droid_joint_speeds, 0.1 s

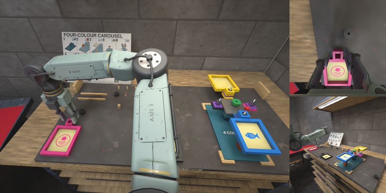R joints 4 107 -95 95 -73 83 88, 611 367 62, 0 0 -100, 1 -100 0, 43. Torso joints 618. Base. Camera 239 5 554, 73 5 -68, 7 -100 0

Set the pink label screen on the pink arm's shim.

[-0.01, -0.06, -0.07, 0.02, -0.06, -0.07, 0.01, 0.64, 0.000, 0.000, 0.000, 0.00]
